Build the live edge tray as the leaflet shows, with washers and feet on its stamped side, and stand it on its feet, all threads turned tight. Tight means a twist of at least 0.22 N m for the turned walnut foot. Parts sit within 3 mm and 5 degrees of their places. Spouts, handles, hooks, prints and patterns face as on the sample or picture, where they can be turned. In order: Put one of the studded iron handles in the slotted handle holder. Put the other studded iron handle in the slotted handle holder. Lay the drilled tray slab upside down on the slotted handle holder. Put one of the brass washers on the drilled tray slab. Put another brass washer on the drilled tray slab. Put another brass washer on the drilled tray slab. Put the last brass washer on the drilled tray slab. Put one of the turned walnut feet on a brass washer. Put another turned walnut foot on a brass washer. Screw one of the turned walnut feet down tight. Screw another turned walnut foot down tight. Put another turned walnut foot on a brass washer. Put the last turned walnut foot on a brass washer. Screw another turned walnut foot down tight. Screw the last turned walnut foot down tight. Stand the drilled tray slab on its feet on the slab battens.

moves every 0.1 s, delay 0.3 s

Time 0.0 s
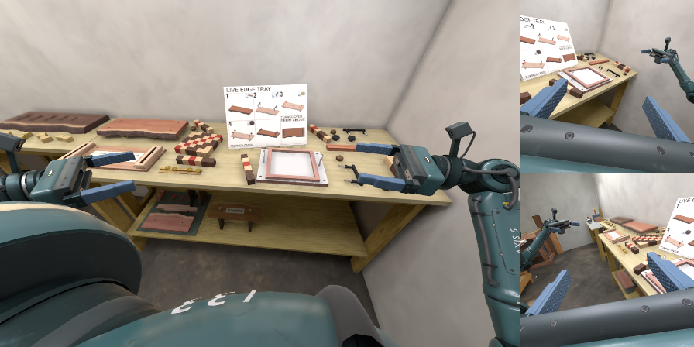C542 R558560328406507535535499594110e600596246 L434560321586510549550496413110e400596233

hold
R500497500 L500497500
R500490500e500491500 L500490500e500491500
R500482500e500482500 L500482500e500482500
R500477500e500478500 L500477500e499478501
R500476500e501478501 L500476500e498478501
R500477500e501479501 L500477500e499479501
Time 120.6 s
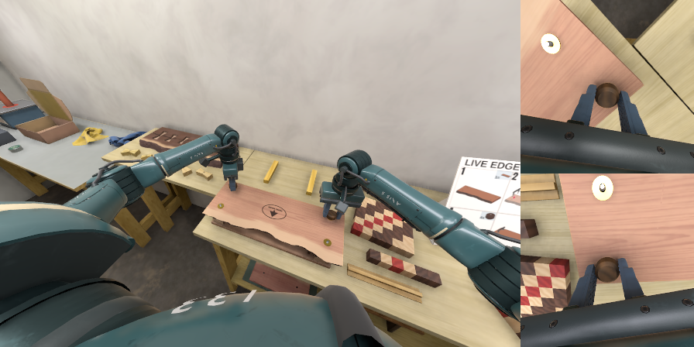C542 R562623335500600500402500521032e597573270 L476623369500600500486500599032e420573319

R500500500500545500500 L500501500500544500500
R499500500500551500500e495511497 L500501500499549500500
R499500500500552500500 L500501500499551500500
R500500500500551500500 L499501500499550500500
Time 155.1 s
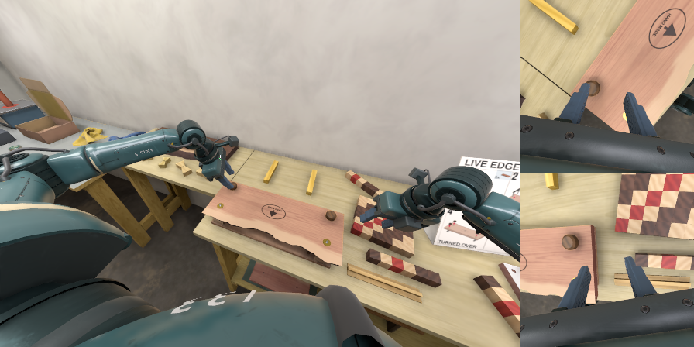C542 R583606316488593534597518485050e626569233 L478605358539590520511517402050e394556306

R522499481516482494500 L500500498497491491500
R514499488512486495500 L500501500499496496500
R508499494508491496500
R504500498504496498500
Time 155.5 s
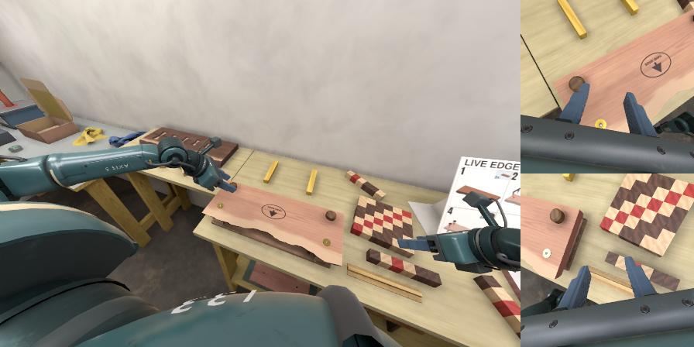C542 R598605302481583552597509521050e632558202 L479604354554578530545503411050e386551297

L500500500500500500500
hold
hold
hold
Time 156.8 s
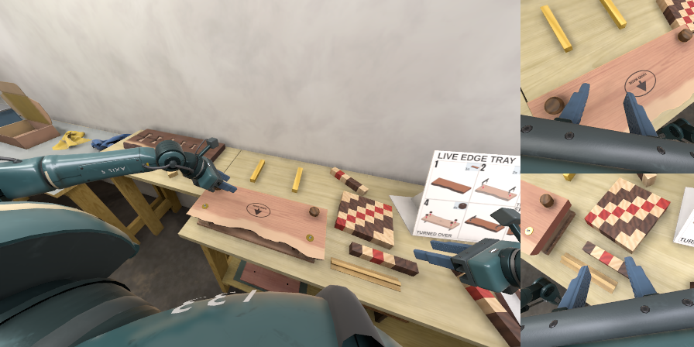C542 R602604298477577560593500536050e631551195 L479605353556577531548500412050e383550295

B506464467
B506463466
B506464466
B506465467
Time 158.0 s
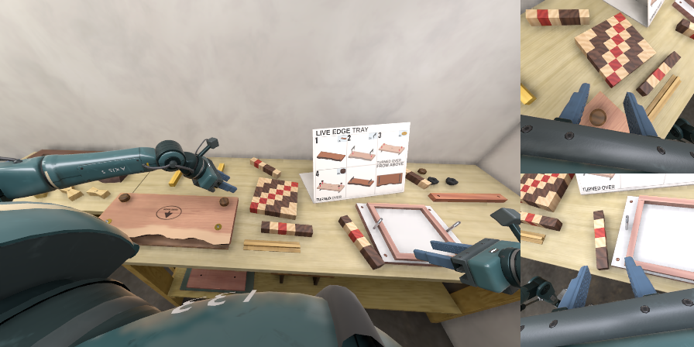C542 R602604298477577560593500536050e630551195 L479604353556577531548500412050e383550295

B501497497
B502497497
B505493492
B509487485
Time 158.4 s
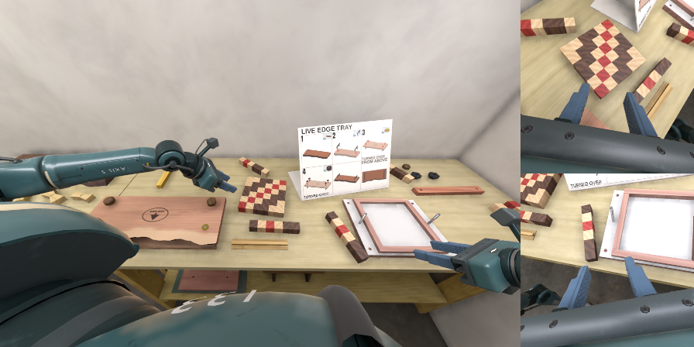C542 R602604298477577560593500536050e631551193 L479604353556577531548500412050e385550296

B512481479
B515475475
B518471471
B520468467
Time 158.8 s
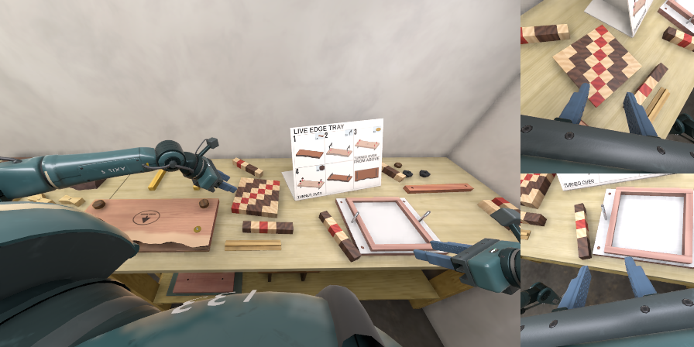C542 R602604298477577560593500536050e631551194 L479604353556577531548500412050e384550294

B521466464
B521465462
B521464461
B521464462
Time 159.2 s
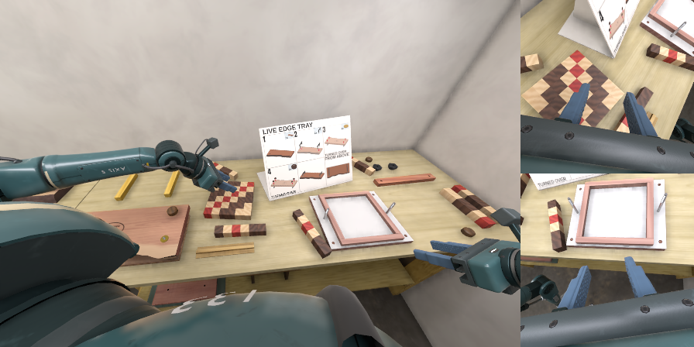C542 R602604298477577560593500536050e630551195 L479605353556577531548500412050e382550293

B521466464
B520468466
B518471469
B516475473
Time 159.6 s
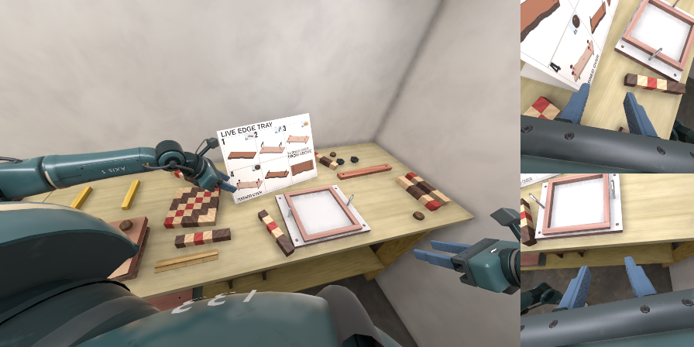C542 R602604298477577560593500536050e630551195 L479604353556577531548500412050e382550294

B513479477
B510484482
B507489489
B503495495
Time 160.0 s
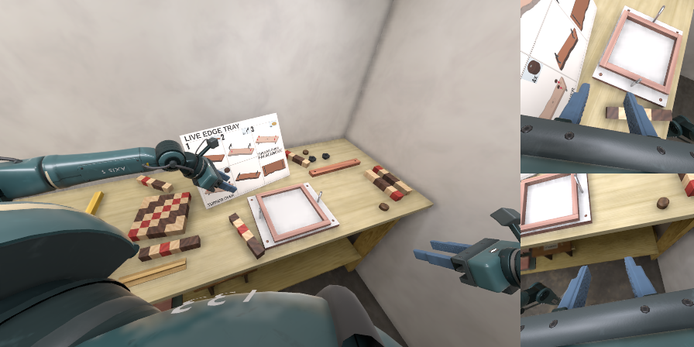C542 R602604298477577560593500536050e630551194 L479604353556577531548500412050e383550294

B503497496
B510493489
B519486479
B527479469
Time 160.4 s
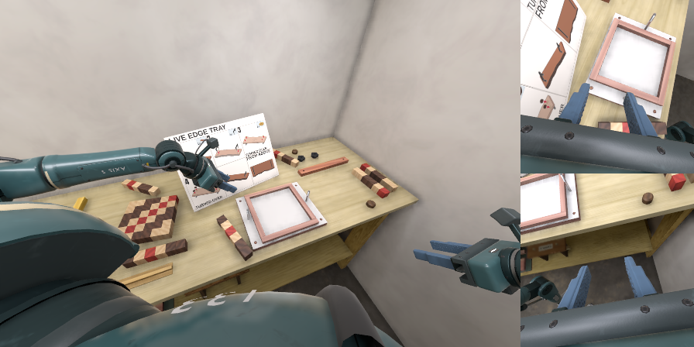C542 R602604298477577560593500536050e631551193 L479604353556577531548500412050e385550295

B533473462
B538468456
B541465452
B543465451
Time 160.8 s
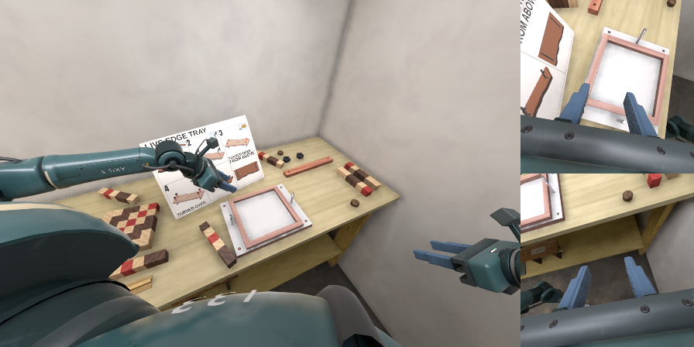C542 R602604298477577560593500536050e630551194 L479604353556577531548500412050e382550293

B543465451
B540467454
B535471458
B530475464
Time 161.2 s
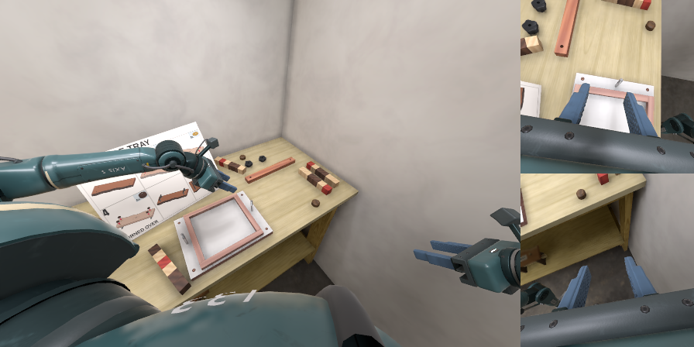C542 R602604298477577560593500536050e629551194 L479604353556577531548500412050e381550292

B523481473
B515488483
B507495492
hold
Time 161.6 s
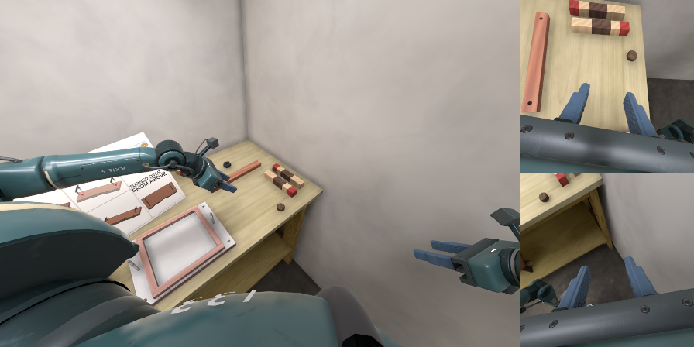C542 R602604298477577560593500536050e630551194 L478605353556577531548500412050e383550293

hold
hold
hold
hold
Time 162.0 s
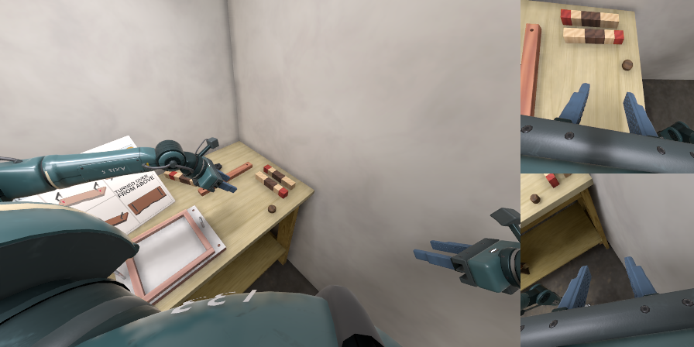C542 R602604298477577560593500536050e632551193 L479604353556577531548500412050e385550296

hold
R495498504 L497499504500496500500
R488497508 L493497509499492501500
R479497514499501500500 L487497517499488502500
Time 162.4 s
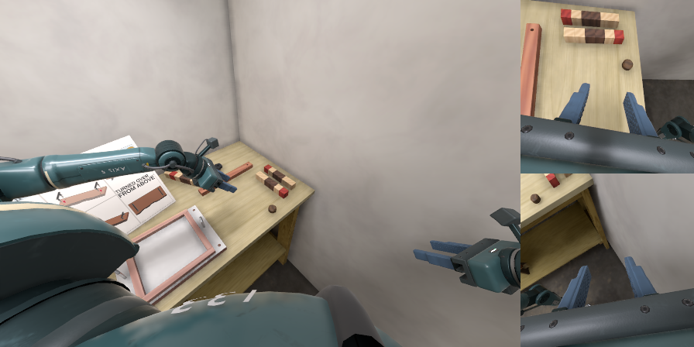C542 R602604298477577560593500536050e632551193 L479604353556577531548500412050e385550296

R471498521499501500504 L480498526499484502504
R462500527 L473501535499481502500
R456502531500501499500 L468503542499480502500
R453504532 L465506546499482501500
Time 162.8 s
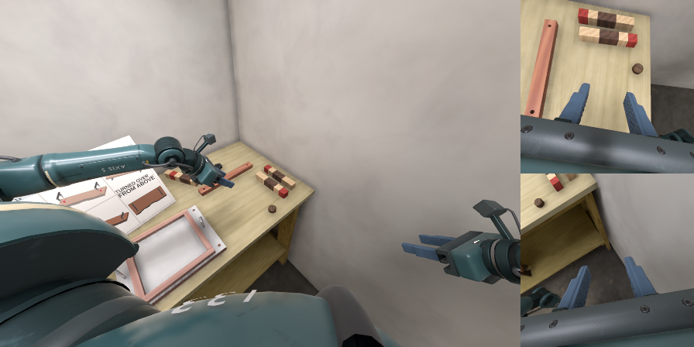C542 R595603303478577559594500535050e632555198 L474603359550578538560500420050e385550296

R453506533 L464509547500483501500
R453509532499501500500 L465512546501484501500
R453511532e474521551 L465513545502485501500
R453511532 L465515545502486500500
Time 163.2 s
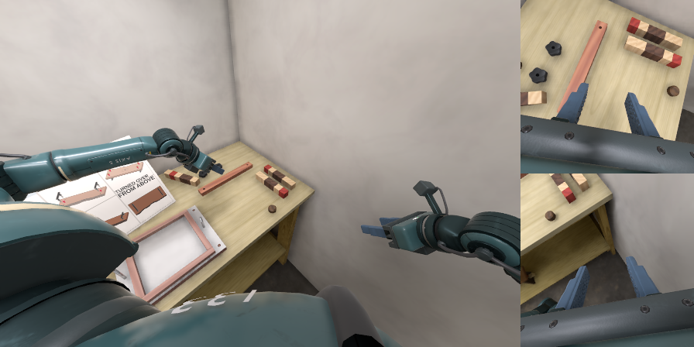C542 R576605316479577560594500534054e628571218 L460605378536580549580500441054e387552298

R453512532 L465517544502486500500
R454515531 L466520542503485500500
R455517531500501500500 L468523542504484500500
R456519530 L470528539504484500500
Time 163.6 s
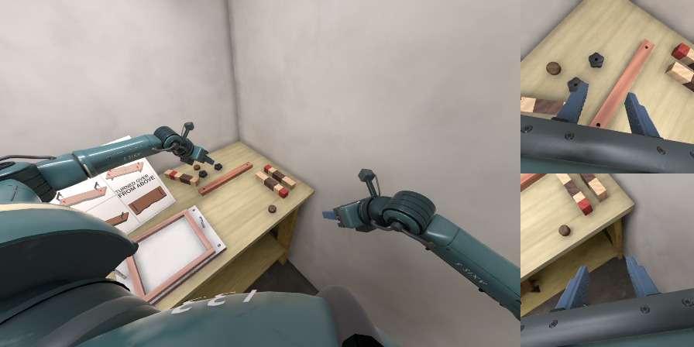C542 R555609331479578559594500533054e617581241 L445612398524579556592501460054e392557303

R457522529 L473530535505483499500
R459526528500500500500 L478530528505484499500
R463530525500501499500 L484527521504486500500
R470530520 L490521513504490500500
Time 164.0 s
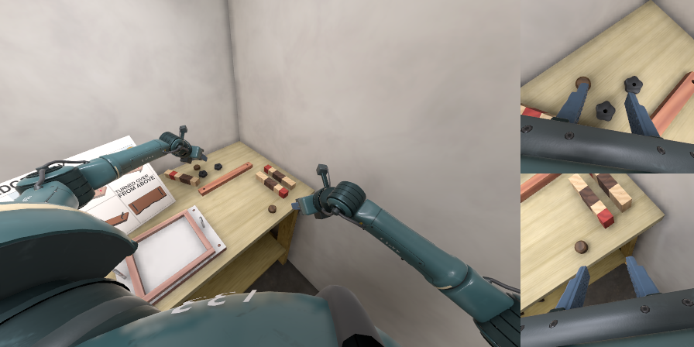C542 R535617345480579559595500532054e599587257 L431623416509576564599501484054e401565310

R478528515 L495514507503493500500
R487523509500500501500 L498507503
R494516505 L500502501501499500500
R498509502
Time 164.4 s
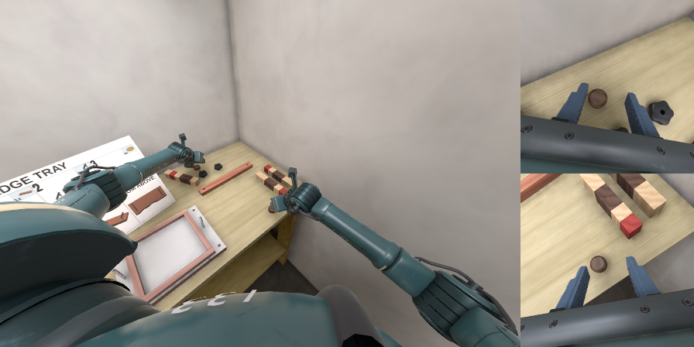C542 R520630355481579558595499531054e582590267 L425635423498573568600500503054e412572315

R499503500500500500500
hold
hold
R498501499 L498501498
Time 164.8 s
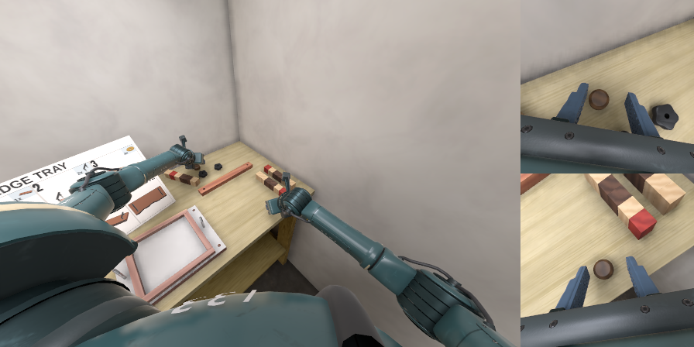C542 R517636357481579558595500531054e576591268 L424636424496572569600500505054e414573315

R496503499 L496504496
R495507499 L495507496
R495509501 L496509498
R496510503 L497510502
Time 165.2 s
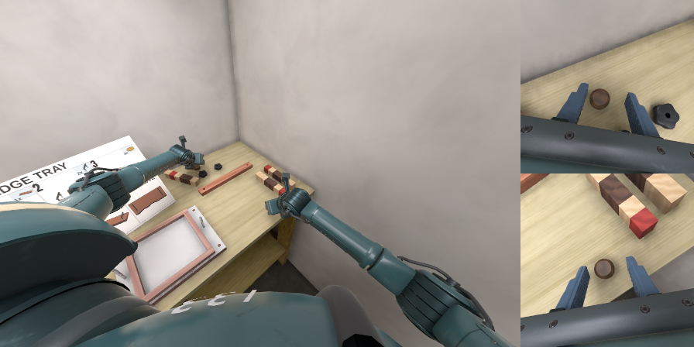C542 R517636357481579558595500531054e575591268 L424636423496572569600500505054e413573315

R498510504 L499511505
R500508503 L500508505
R499505502 L501506503
R499503501
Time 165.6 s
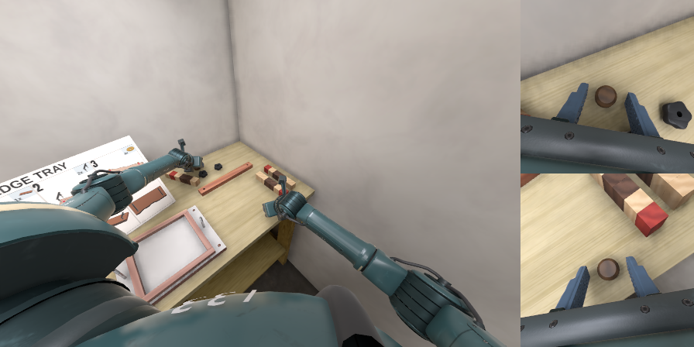C542 R515640358481579558595500531054e573592268 L422640423496572569600500505054e414575315

hold
hold
hold
R500500500500500500473 L499500500500500500473
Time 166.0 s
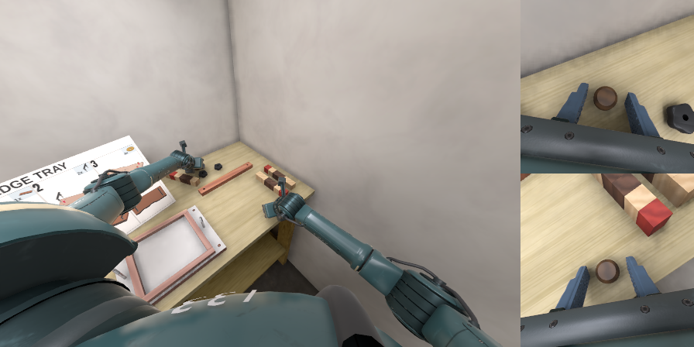C542 R515643359481579558595500531054e571592268 L423643424496572569600500505054e418576316

hold
hold
hold
hold
hold
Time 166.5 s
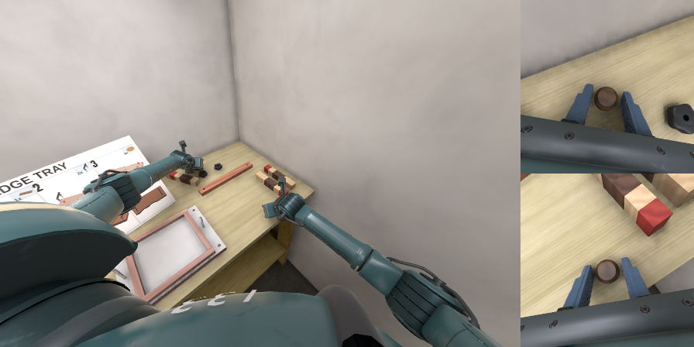C542 R515643359481579558595500531037e571592268 L422643424496572569600500505036e418576316

R500499500500500500495 L500500500500500500495
hold
hold
hold
hold
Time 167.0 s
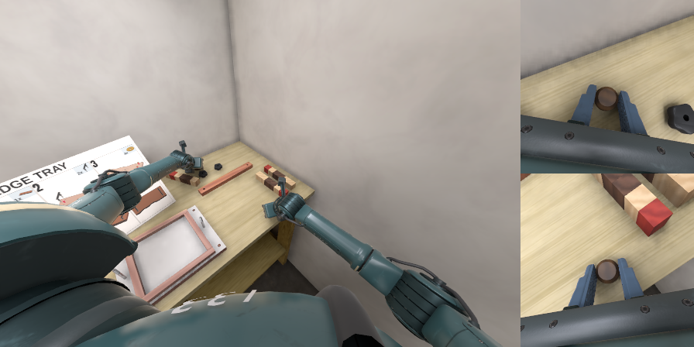C542 R515642359481579558595500531032e571592268 L422643424496572569600500505032e418576316

hold
R500496500 L500495500
R500491500 L501490500
R501482500 L501482499500501500500
R502475498 L503474497499503500500e480485496
R506468494499499500500 L507467491499506500500
R512464489499498500500 L512465484498509500500
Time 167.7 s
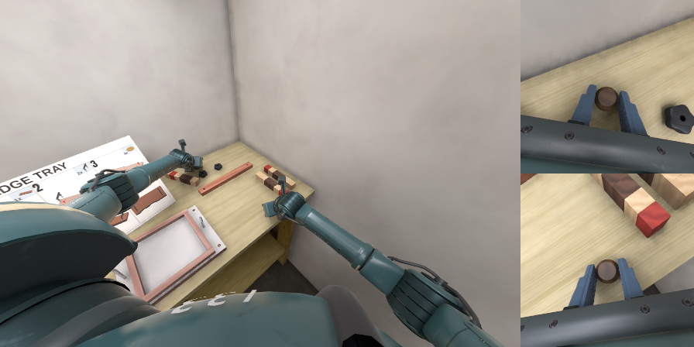C542 R515640359481579558595500531032e572592268 L422640424496572569600500505032e417575316

R519463483500497500500 L519467474498512500500
R526467477500497500500 L526470466497514500500
R533472471500497500500 L531474459497514500500
R537476467500497500500 L533478455498513499500
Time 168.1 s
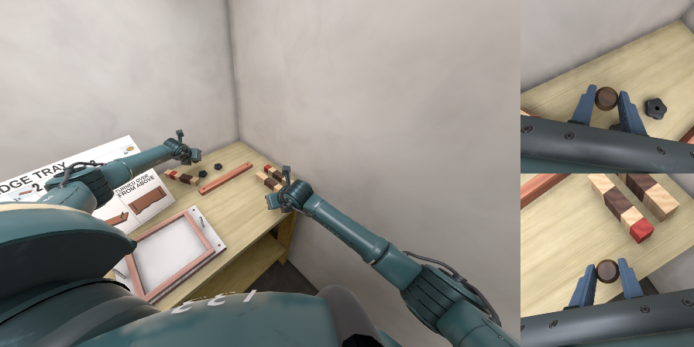C542 R518626356480579558595500533032e579589269 L425626421502573568600501497032e406568312

R539481465499497500500 L534483453499512499500
R540484464499497500500 L535485453499512499500
R541487464 L535487453499512499500
R542488463500498500500 L536488452499511499500
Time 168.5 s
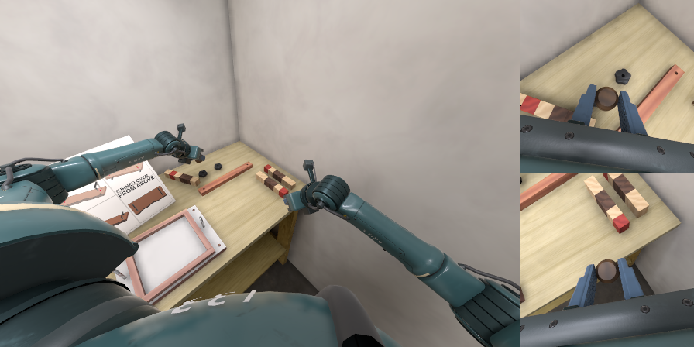C542 R531613344478579557593500537032e596586261 L438614403515575565597501477032e393559303

R541491463499497501500 L536490452499511499500
R540493464499496501500e534480452 L536491451500512499500
R536497468500496500500e528479454 L536493452501514499500
R530499474500497500500 L535495453501515499500
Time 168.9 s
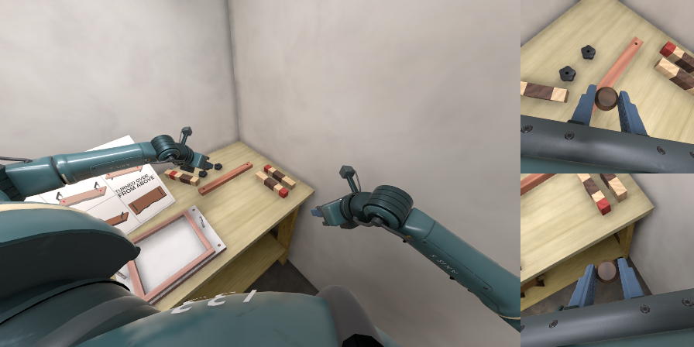C542 R549607327476579556592499540032e613583245 L453608382526575561592500460032e386552296

R520501482500497500500 L530498459501515499500
R513502489500498500500 L525499467501515499500
R507501495 L518501477501512499500
L511501486501508499500
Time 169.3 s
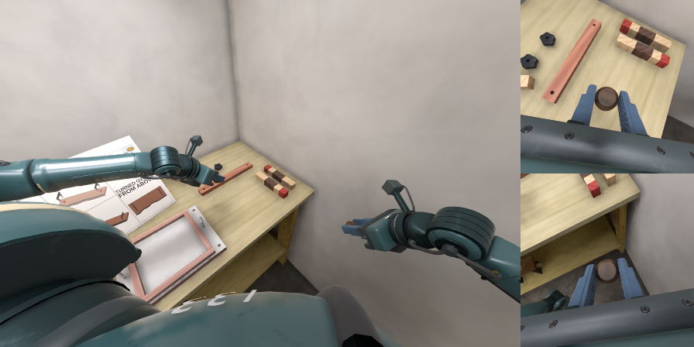C542 R564605313472579555589500545032e625575225 L468605361539574555582500443032e383548293

L505501493500504499500
hold
hold
hold
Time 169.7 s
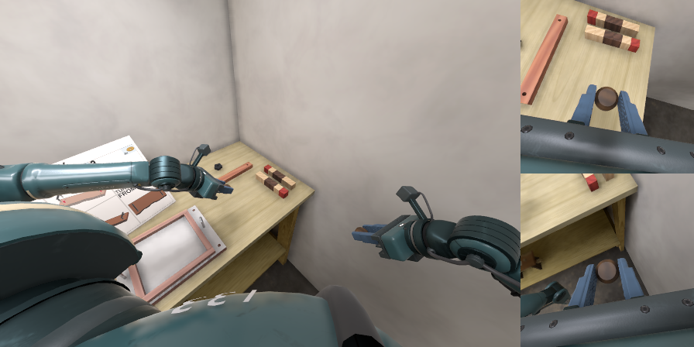C542 R568605310471579554588500547032e627572220 L476605349549572549570500429032e383548292

B497502503
B491507510
B482513520
B473519530
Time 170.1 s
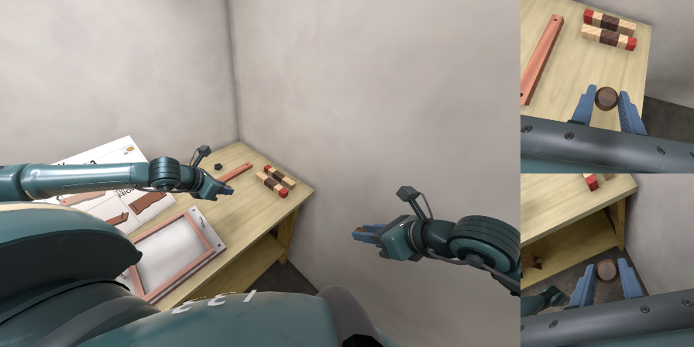C542 R568605310471579554588500547032e627572220 L476605349549573548570500428032e383548292

B465524538
B459528545
B455530549
B453531551
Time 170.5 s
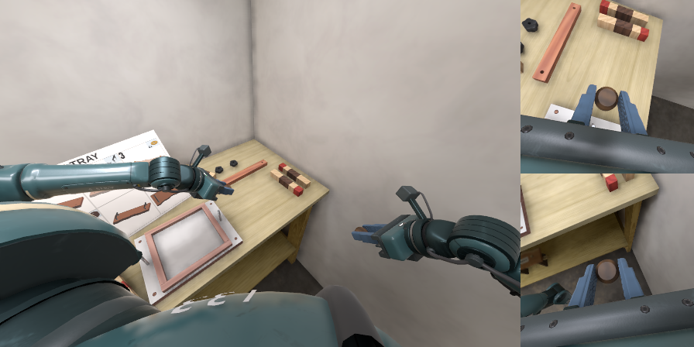C542 R568605310471579554588500547032e629572219 L476605349549573548570500428032e385548294

B454530550
B457528547
B462525541
B468522535
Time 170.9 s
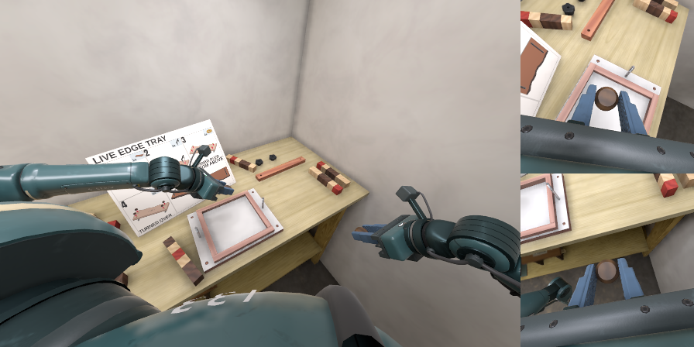C542 R568605310471579554588500547032e630572219 L476605349550572548570500428032e387548296

B476517527
B486510516
B495504506
B498503504
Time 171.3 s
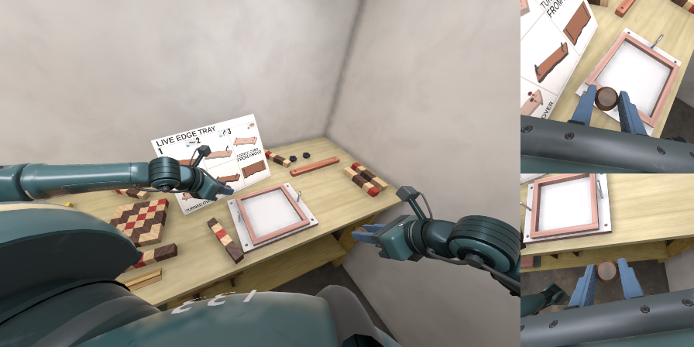C542 R568605310472579554588500547032e629572220 L477605349550572548570500428032e385548294

R501501500 B496507509
B491514516
B487520522
B484524527
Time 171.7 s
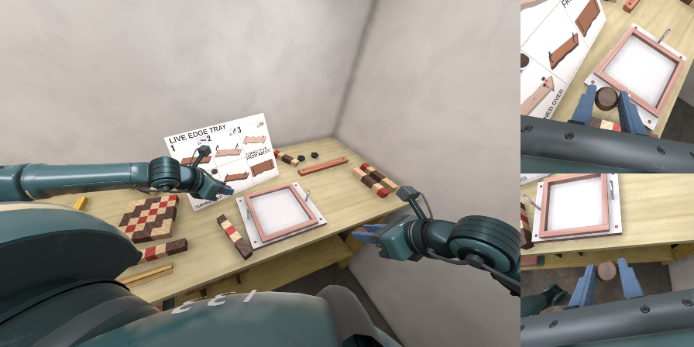C542 R568605310471579554588500547032e627572220 L476605349549573548570500428032e382548292

B481528532
B479531535
B478533538
B477534540
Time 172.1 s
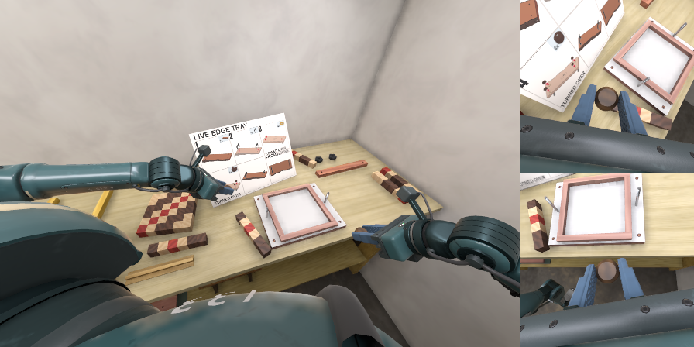C542 R568605310471579554588500547032e629572219 L476605349549572548570500428032e385548293

B476534541
B476534540
B477533538
B479530535
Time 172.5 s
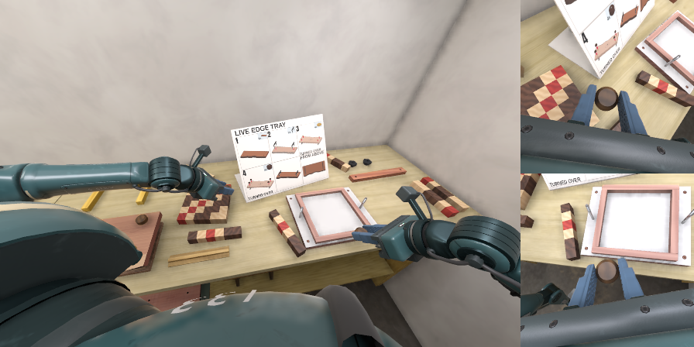C542 R568605310471579554588500547032e629572218 L476605349549572548570500428032e386548294

B482527532
B484524528
B487520523
B491514517
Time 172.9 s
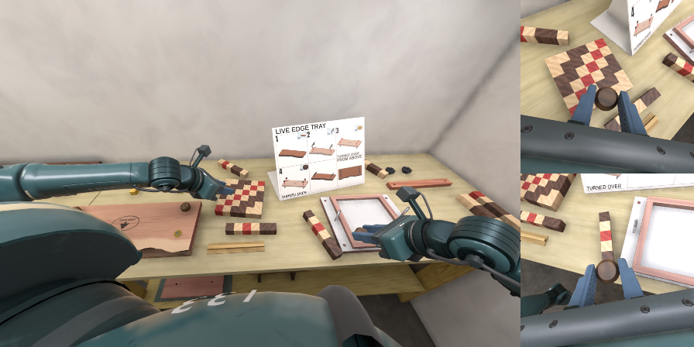C542 R568605310472579554588500547032e629572219 L477605349550572548570500428032e386548293

B494509511
hold
B499503502
B499506506
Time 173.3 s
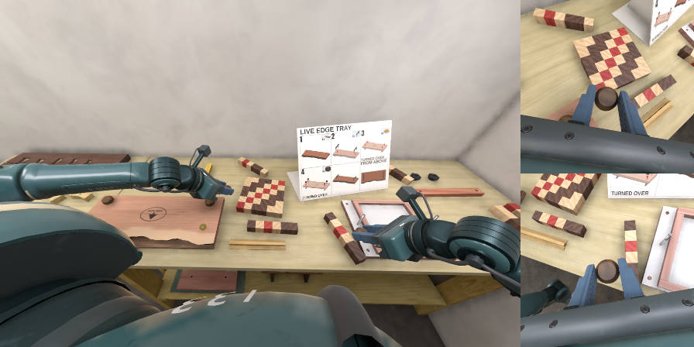C542 R568605310472579554588500547032e628572220 L477605349550572548570500428032e384548292

B498512511
B496517516
B495522520
B494525523
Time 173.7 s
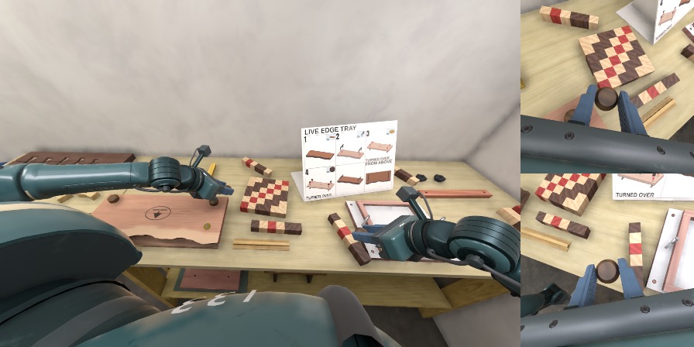C542 R568605310471579554588500547032e627572219 L476605349549573548570500428032e383548292

B493529526
B493531529
B492533531
B492535533
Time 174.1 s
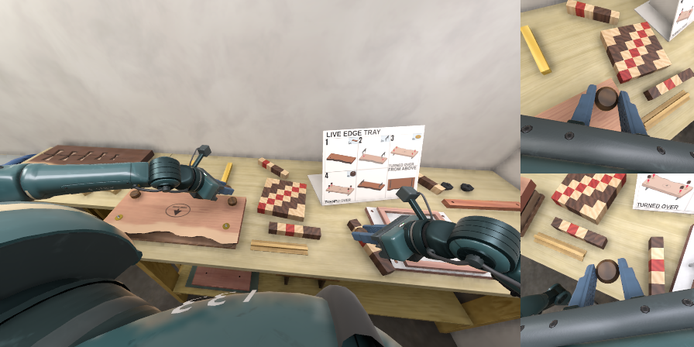C542 R568605310471579554588500547032e629572218 L476605349549572548570500428032e385548293

B492536534
B492536533
B491535532
B492534532
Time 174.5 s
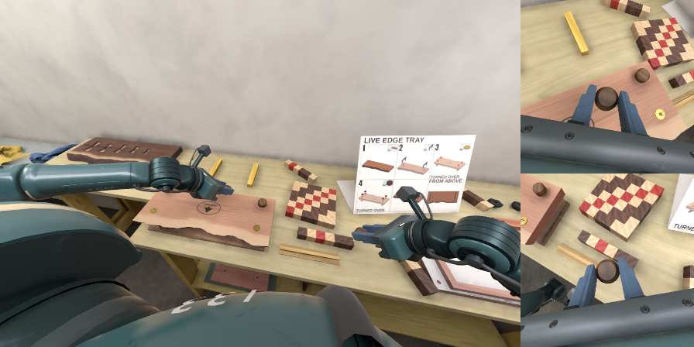C542 R568605310471579554588500547032e629572218 L476605349549572548570500428032e385548293

B492532530
B493528527
B494525524
B495522521
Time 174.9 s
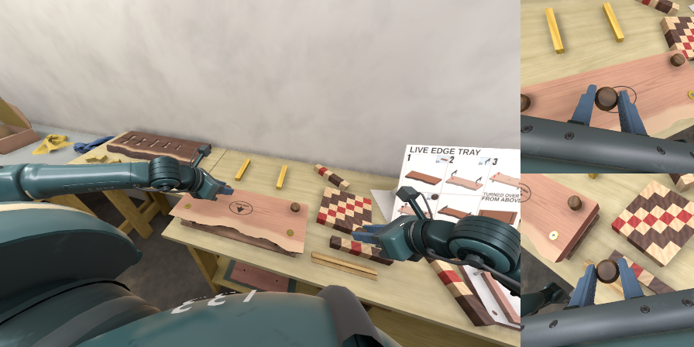C542 R568605310472579554588500547032e629572218 L476605349550572548570500428032e385548293

B496518517
B498513512
B499508507
hold
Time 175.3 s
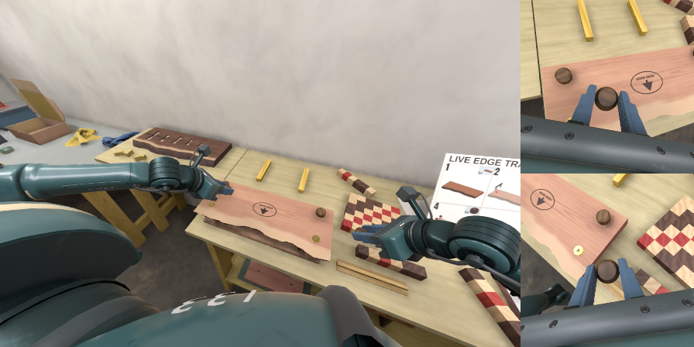C542 R568605310472579554588500547032e628572219 L476605349550572548570500428032e384548292

hold
hold
hold
hold
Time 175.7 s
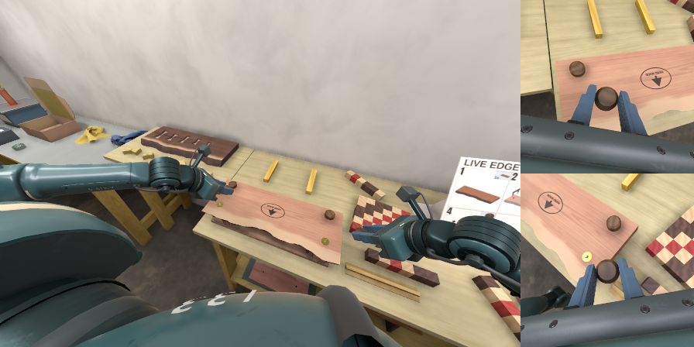C542 R568605310472579554588500547032e627572220 L476605349550572548570500428032e383548292

R497502500 L496501499
R494504499 L493503497
R488507498 L488507495
R485510498500499500500 L483510494500499500500
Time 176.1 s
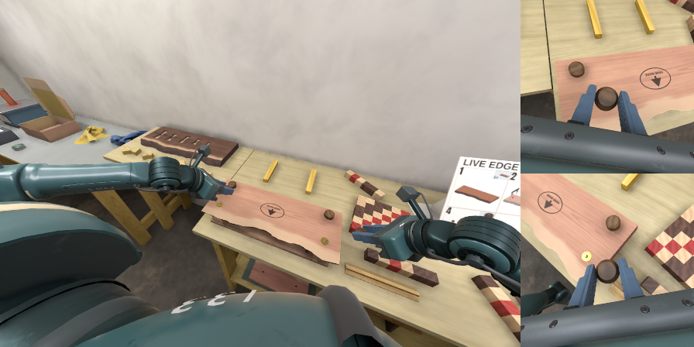C542 R568605310472579554588500547032e627572220 L476605349550572548570500428032e383548292

R482514497 L478514492
R481517497500499500500 L477517491
R483517497 L480517493
R487516498 L484515495
